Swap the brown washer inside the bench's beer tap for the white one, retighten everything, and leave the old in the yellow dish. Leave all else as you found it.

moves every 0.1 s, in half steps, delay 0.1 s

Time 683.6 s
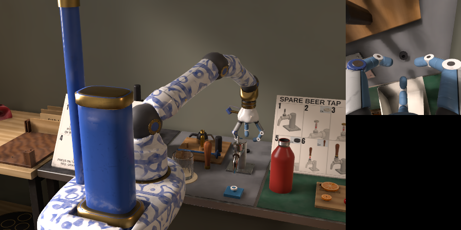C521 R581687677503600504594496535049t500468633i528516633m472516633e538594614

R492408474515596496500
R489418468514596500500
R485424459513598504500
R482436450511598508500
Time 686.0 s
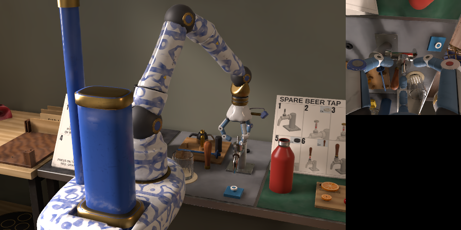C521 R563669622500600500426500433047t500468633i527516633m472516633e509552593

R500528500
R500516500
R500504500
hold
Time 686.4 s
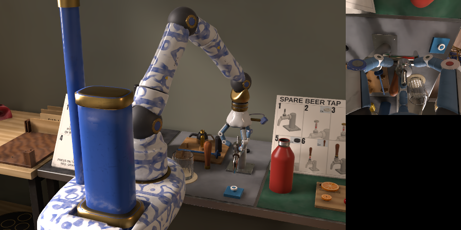C521 R563674622500600500426500433047t500468633i527516633m472516633e511554596

Rt500501500i497499500m503499500
Rt500503500i495497500m505498500
hold
Rt500503500i496497500m504497500
Rt500503500i496497500m504497500
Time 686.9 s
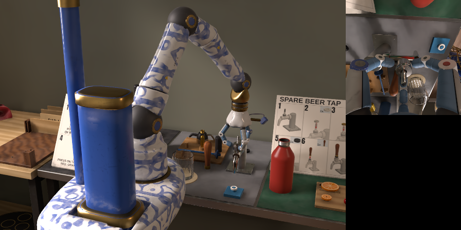C521 R563674622500600500426500433038t500471633i523513633m477514633e511554596

Rt500507500i495497500m504497500
Ri495498500m504497500
Ri500500499m501500500
Rt500499499i498499499m501500499
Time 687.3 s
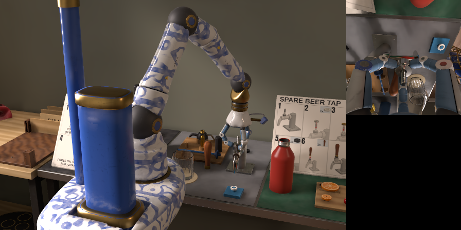C521 R563674622500600500426500433031t500477633i521512633m480512633e511554596

Rt500503497i492496496m507496496
Rt500507495i486492492m513492492
Rt500511493i482490488m517490488
Rt500510494m516491489
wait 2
R500498500500496500500
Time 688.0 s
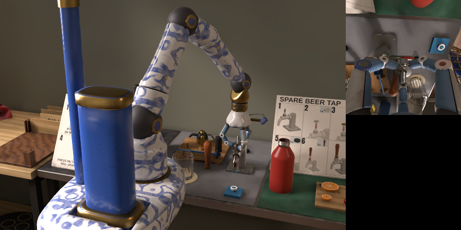C521 R563674622500600500426500433028t500478632i520510633m481510632e511554596

R500498500500488500500
R500498500500480500500t500508495i485492490m514493491
R500498500500474500500t500506497i487493492m513495493
R500498500500470500500t500508496i486492491m514494492
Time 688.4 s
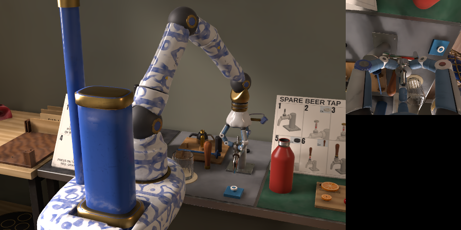C521 R563674622500600500431500427028t500478632i519511632m481510632e511554595

R500498500500468500500t500506497i489493493m512495493
R500498500500466500500
R500500500500462500500
R500500500500460500500
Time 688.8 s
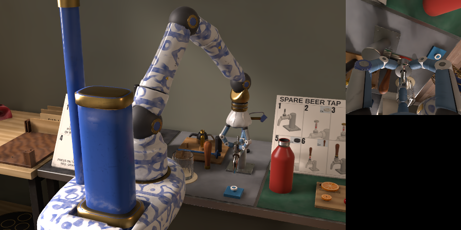C521 R563674622500600500450500414028t500478632i519511633m481510632e512554594

R500498500500462500500m512496493
R500500500500462500500
R500500500500466500500
R500498500500478500500
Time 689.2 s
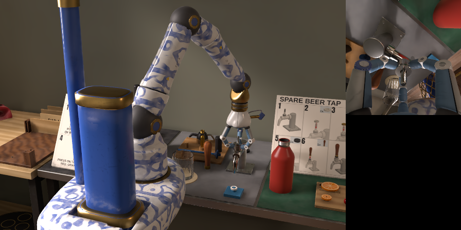C521 R563674622501600500479500402028t500478632i519511633m481510632e513554592

hold
hold
R500500500500472500500i490493493
R500500500500444502500t500505498i491494494m510497495
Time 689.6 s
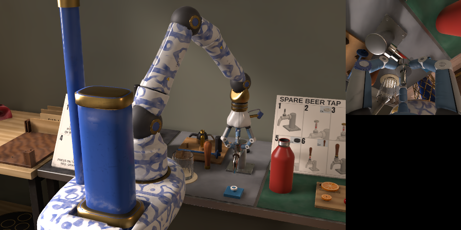C521 R563674622501600500486500401028t500478632i519511633m481510632e513554592

R500498500500418502500t500504498i492494495
R500498500500404500500i491494495e518498477
R500500500500394500500t500505497i490494494
R500500500500394500500m511496494
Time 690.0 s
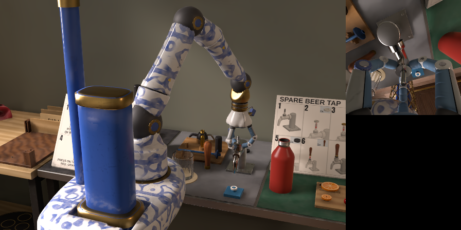C521 R563674622500600500539500408028t500478632i519511633m481510632e516553589

R500498500500394500500
R500498500502394500500
R500498500502394502500
R500498500500394502500
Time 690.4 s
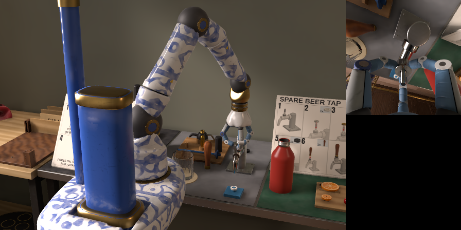C521 R563674622500600500595500470028t500478632i519511633m481510632e520554583

R500498500500392500500
R500498500500394500500e519504473
R500498500500394500500
R500498500500394500500i491494494m510497495
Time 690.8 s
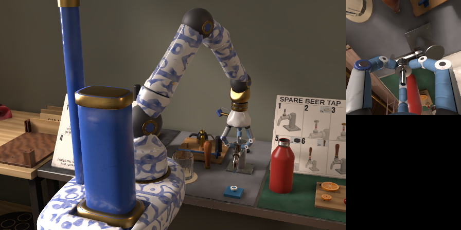C521 R563674622500600500589500546028t500478632i519511633m481510632e524554579

R500498500500392500500
R500498500500392502500
R500498500500394502500
R500498500500394500500
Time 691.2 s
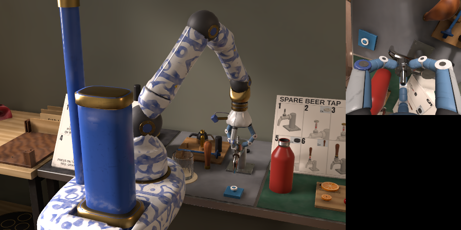C521 R563674622500600500540500592028t500478632i519510633m481510632e526555575

R500498500500394500500e523510472
R500498498500394500500
R500498498500394502500
R500498500500394502500
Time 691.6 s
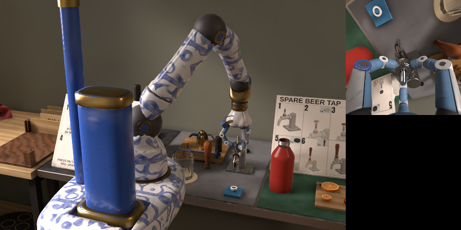C521 R563673622500600500465500594028t500478632i520510633m481511632e531557570

R500498498500394500500
R500498498502392500500
R498498498500394500500e526520468
R500498498500394500500
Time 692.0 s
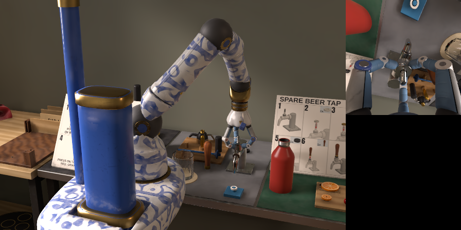C521 R563673622500600500405500533028t500478632i519511633m481511632e537562563

R500498498500394500500
R498498498500394500500
R498498498500394500500
R500498498500394502500
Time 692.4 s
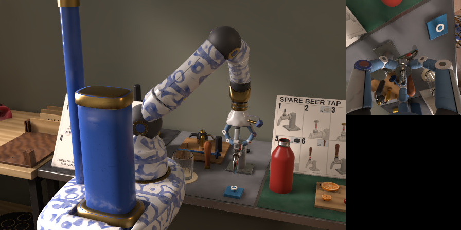C521 R563673622501600500406501467028t500478632i519511633m481511632e540565558

R500498498500394502500e527534470
R500498498500400500500
R500498498500436500500
R500498498500476500500
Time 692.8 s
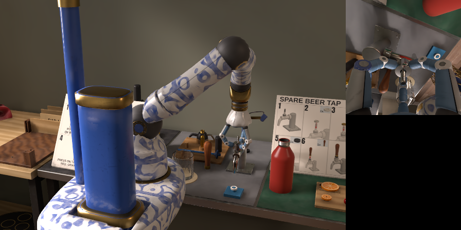C521 R563673622500600500455500411028t500477632i519510632m481510632e546571553

hold
hold
R500500500500500500500
hold
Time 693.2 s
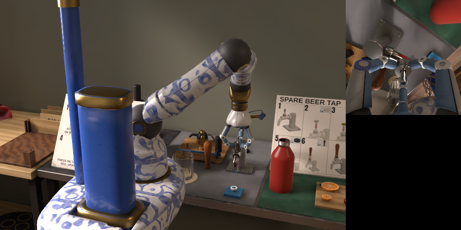C521 R563673622500600500465500406028t500477632i519510632m481510632e546572552

Rt500504498m510496494
hold
R500500500500500500500
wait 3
R500498498500502500500t500503498i494496496m507497496
R500498498500506500500t500501500i498499499m502499499
R500498498500510500500t500499500i500501500m500501500
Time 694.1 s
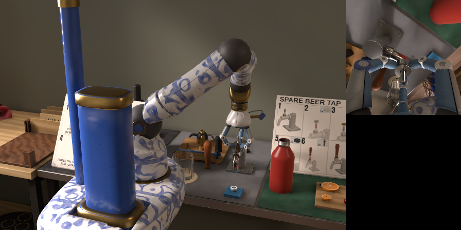C521 R563673622500600500465500406028t500477632i519510632m481510632e546572552

R500498498500520500500t500499500i501501500m499501500
R500498498500554500500t500498500i501501500m499501500
R500498500500590500500t500498500i502502500m498501500
R500500502500608500500t500496500i504503500m496502500
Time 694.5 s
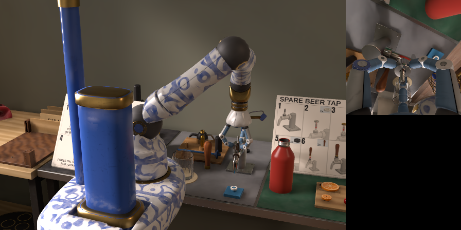C521 R563673621501600500447500415032t500475632i520511633m479512633e545570554

R500500502500612500500t500497500m496502500
R500500500500614500500e477476527
R500498500500614500500m499501500
R500500500500612500500
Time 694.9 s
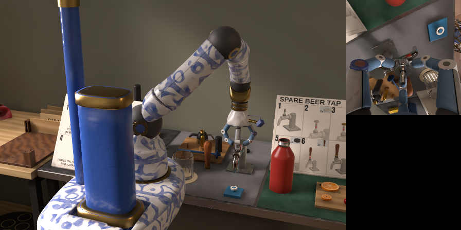C521 R563673622500600500400500490040t500471632i524514633m475514633e538563561

R500500500500612500500
R500500500500612500500
R500498500500614500500
R500498500500614500500
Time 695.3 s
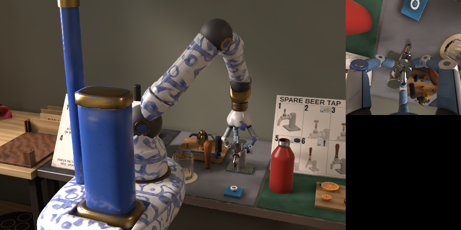C521 R563673622500600500425500566041t500471632i524514633m475514633e532558567

R500500500500614500500e479488525
R500500500500612500500
R500500500498612500500
R500500502498612500500
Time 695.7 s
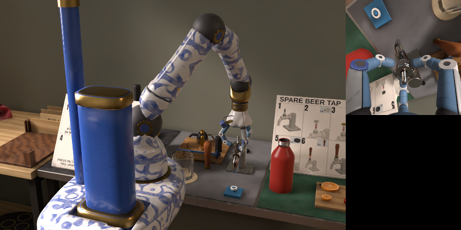C521 R563673622500600501488499599041t500471632i524514633m475514633e529556571

R500500502500612500500
R500500500500612500500
R500498500500612500500e485494518
R500498500500612500500
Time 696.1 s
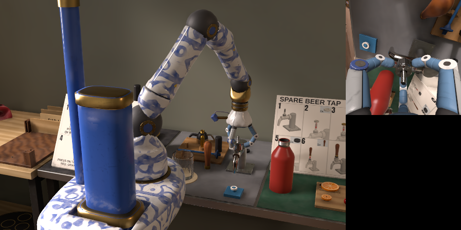C521 R563673622500600500565500576041t500471632i524514633m475514633e524555577

R500500498500612500500
R500500500500612500500
R500500500498614498500
R500500500498612498500
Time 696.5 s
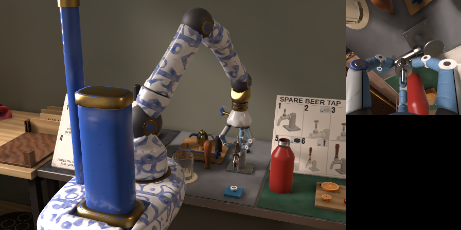C521 R563673622500600500600500494041t500471632i524514633m475514633e520554583

R500500500500612500500
R500500500500614500500e487500516
R500500500500614500500
R500500500500614500500
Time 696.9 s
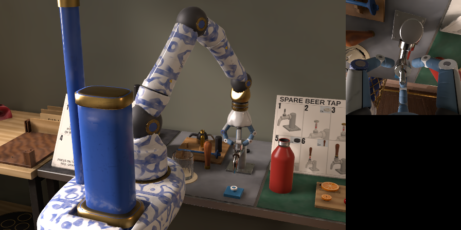C521 R563673622500600500571500430041t500471632i524514633m475514633e517553586

R500500502500612500500
R500500500498612500500
R500500500498608500500t500504500i497499500m503499500
R500500500500580498500t500506500i495498500m505498500
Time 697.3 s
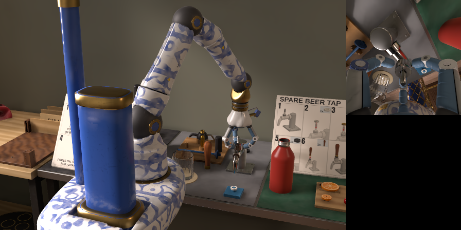C521 R563673622500600500497500400041t500471632i524514633m475514633e514554591

R500500500500548498500
R498498500500524500500t500504500i495497500m504497500
R500498500500510500500t500499500i496497500m502498500
R500500500i498499499m502498499
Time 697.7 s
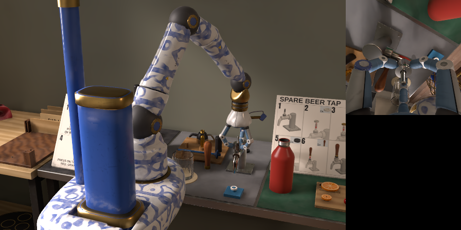C521 R563673622500600500455501411031t500477633i520511633m480512633e512554594

R500500500500490500500t500502498i495497496m505496496
R500500502500452500500t500505497i492496494m509495494
R500500500500414500500t500504498i494497496m507496496e516498478
R500498500500396500500i494495496
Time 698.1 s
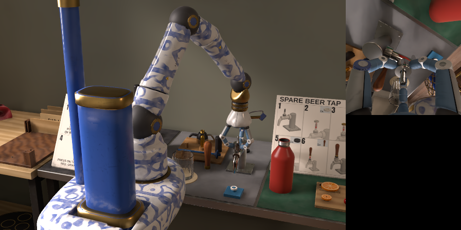C521 R563674622500600500476501403029t500477631i519512632m480511632e513554592

R500498500500390500500t500503499i493495496m508497496
R500498500500390500500t500504498i492494495m509497495
R500498500500392500500
R500498500500392500500
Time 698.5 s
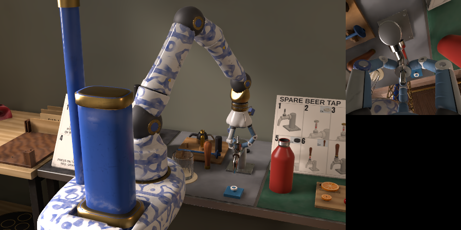C521 R563674622500600500544500410028t500477632i518511632m481510632e516553588

R500498500500390502500e519500475
R500498500500390502500
R500496500500390500500
R498496500500392500500
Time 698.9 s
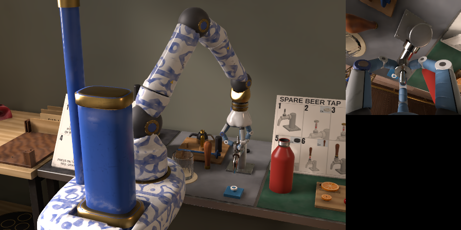C521 R563673622500600500595500469028t500477631i519511632m481510632e520554584

R498498500500392500500
R500498500500390500500
R500496500500390500500m509498496e521504471
R500496498500390502500
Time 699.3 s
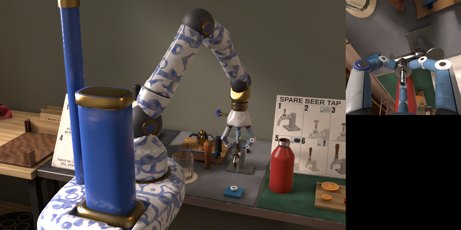C521 R563673622501600500589500546028t500477631i519511632m481510632e522554580

R500498498500390502500
R500498500500390500500i492494495
R500496500502390500500
R500498498502390500500
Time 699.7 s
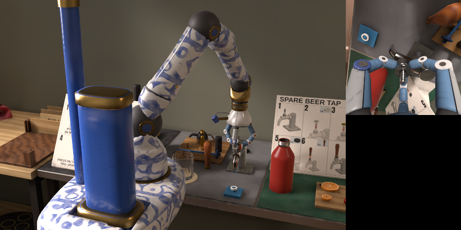C521 R563673622500600500529500596028t500477632i519511632m481511632e527556575

R500498498500390500500
R500496498500390500500e523512472
R500498498500390502500
R500498498500390500500
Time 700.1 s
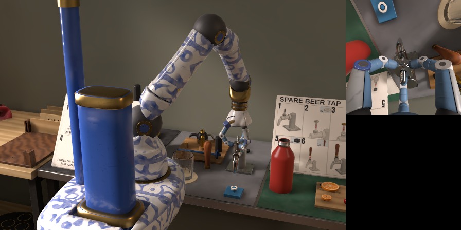C521 R563673622500600500452500588028t500477632i519511632m482511632e531558569

R500496500500390500500
R502496500500392500500e526520468
R502498498500390500500
R502498498500390500500
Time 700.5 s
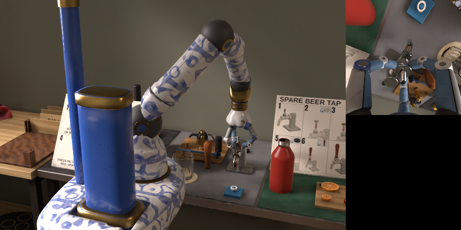C521 R563673622500600500404500527028t500477632i519511633m482511632e536561563

R500498500500392500500
R502498500500390502500
R502496500500390502500e530532469
R502498500500392500500
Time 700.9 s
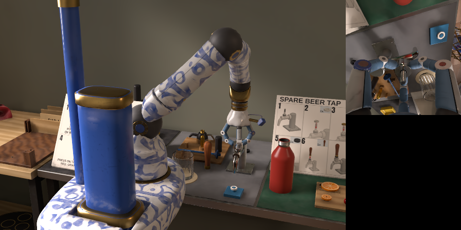C521 R563673622500600500419500441028t500477631i519511633m482512632e543568556

R500498500502398500500i492494494
R500498500500434500500
R502498500500474500500
hold
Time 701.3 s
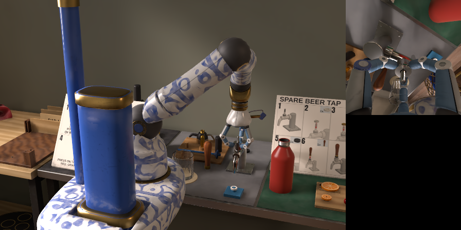C521 R563673622500600500464500407028t500477632i519511632m481511632e546572552

hold
R500500500500500500500
hold
hold
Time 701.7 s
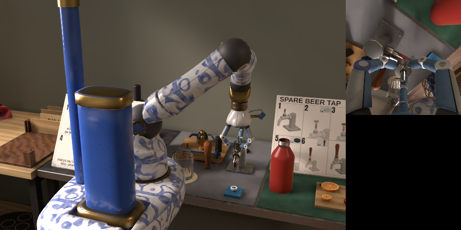C521 R563673622501600500467501406028t500477631i519511632m481511632e546572552

hold
R500500500500500500500
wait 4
R500498500500504502500t500502499i496497498m504499498
R500496502500508502500t500499500i500500501m501500500
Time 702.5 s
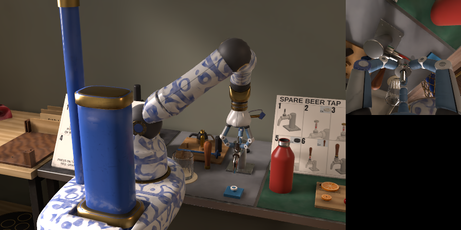C521 R563673622501600500467501406028t500477631i519511632m481511632e546572552

R500496502500512500500i501501500m499500500
R500498500500522500500t500498500i501501500m499501500
R500500500500556500500t500498500i502501499m498501499
R500500500500592500500t500496500i503501499m497501499
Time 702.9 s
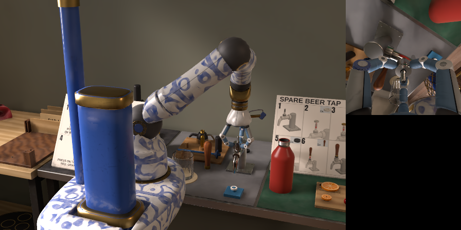C521 R563673622500600501459501409032t500476632i520512633m480513633e545571553

R498500502500610500500t500497500i503502499m497501499
R498500500500612502500i503502500m497501500
R500500500500612500500e477476527
R500498500498614500500
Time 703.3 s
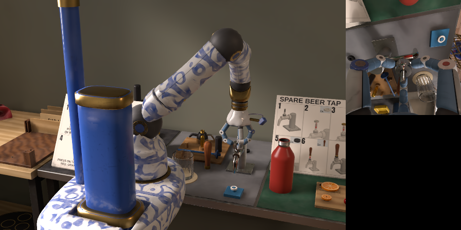C521 R563673622500600500409500459038t500472632i523513632m476514632e540565558

R500498500500614500500t500499501
R500500500500612500500
R500500500500612500500
R500500500500612500500
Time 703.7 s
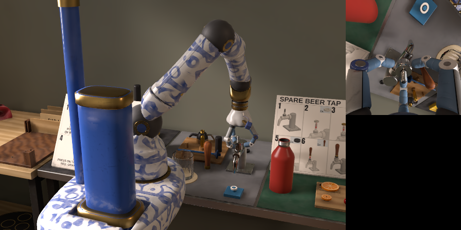C521 R563673622500600500408500540040t500471632i524514632m476514632e535560564

R500500500500614500500
R500500500498614500500e479488525
R500498500500614500500
R500500500500612500500
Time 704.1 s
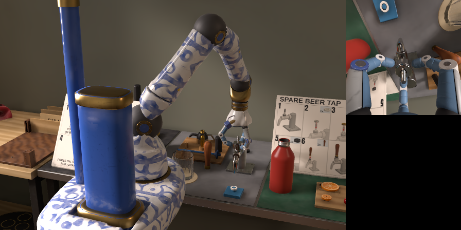C521 R563673622500600500467500594041t500471633i524514632m476514632e530557570

R500500500500614500500
R500500500500614500500
R500498500500612500500
R500498500500612500500
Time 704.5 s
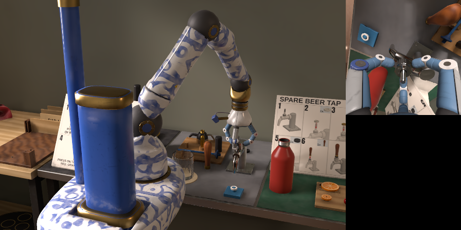C521 R563673622500600500556500583041t500471633i524514632m476514632e524554577

R500500500498612500500e484496520
R500500500498614500500
R500500500500614500500
R500500500500614500500
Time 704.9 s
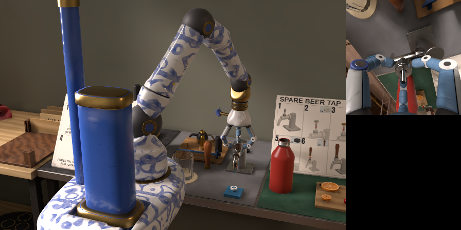C521 R563673622500600500599500515041t500471633i524514632m476514632e521554582

R500500500500612500500
R500500500500612498500
R500500500498614498500
R498500500498612500500e487500518
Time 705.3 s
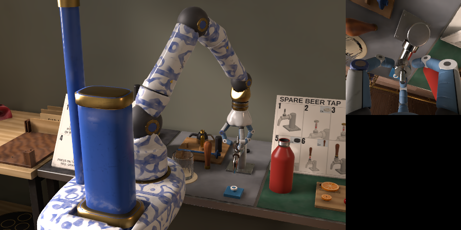C521 R563673622500600500584500446041t500471633i524514632m476514632e518553585

R500500500500612500500
R500500498500612500500
R500498500500614500500
R500500500500608500500t500504500i498499500m502499500
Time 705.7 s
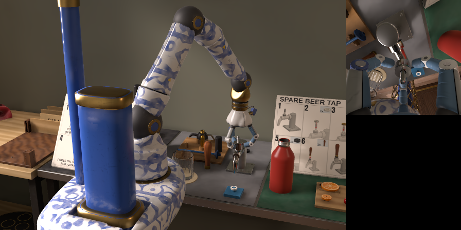C521 R563673622500600500507500400041t500471633i524514632m476514632e514553591

R500500500500580500500t500506500i496498500m504498500
R500500500498548500500
R500498500498524500500t500504500i496498500m504498500
R500500500500512500500t500498500i496497500m504497500
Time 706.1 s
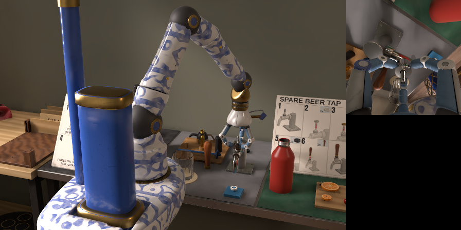C521 R563673622500600500459500409033t500476633i521513632m478513632e512554593

R500500500500502498500t500498500i500499500m500499500
R500500500500490500500t500501498i497498498m503498498
R500500500500452500500t500505497i494497496m506496496
R500500500500414500500t500507496i491495494m509495494
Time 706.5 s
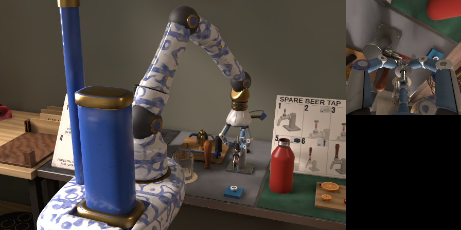C521 R563673622500600500460500408031t500476632i520511632m480512632e512554593

R500498500500394500500t500505498i493495496m507496496e519496475
R500498500500390500500i493495496m508497496
R500498500500390500500
R500498500500392500500
